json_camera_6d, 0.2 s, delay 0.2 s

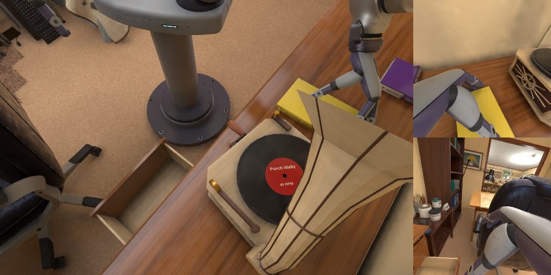R -342 -190 449, 16 80 58, -83 43 -36, 106, tips 16 -12 136, 28 115 137, 5 116 138, -18 116 134. L 312 -61 582, -47 61 64, -71 -69 13, 106, tips 16 11 136, 28 -114 138, 6 -115 138, -18 -115 134. Camera 1320, -5 -42 -91
{"right": {"position": [-0.342, -0.190, 0.449], "rotation": [0.533, 0.430, -0.728, -0.832, 0.425, -0.357], "gripper": 0.106, "thumb": [0.016, -0.012, 0.136], "index": [0.028, 0.115, 0.137], "middle": [0.005, 0.116, 0.138], "ring": [-0.018, 0.116, 0.134]}, "left": {"position": [0.312, -0.061, 0.582], "rotation": [-0.526, 0.395, -0.754, -0.711, -0.691, 0.134], "gripper": 0.106, "thumb": [0.016, 0.011, 0.136], "index": [0.028, -0.114, 0.138], "middle": [0.006, -0.115, 0.138], "ring": [-0.018, -0.115, 0.134]}}

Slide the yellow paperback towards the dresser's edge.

{"right": {"position": [-0.342, -0.190, 0.449], "rotation": [0.533, 0.430, -0.729, -0.832, 0.425, -0.357], "gripper": 0.106, "thumb": [0.016, -0.012, 0.136], "index": [0.028, 0.115, 0.137], "middle": [0.005, 0.116, 0.138], "ring": [-0.018, 0.116, 0.134]}, "left": {"position": [0.271, -0.090, 0.597], "rotation": [-0.525, 0.394, -0.755, -0.709, -0.693, 0.132], "gripper": 0.105, "thumb": [0.017, 0.011, 0.136], "index": [0.028, -0.114, 0.139], "middle": [0.005, -0.114, 0.138], "ring": [-0.018, -0.115, 0.134]}}
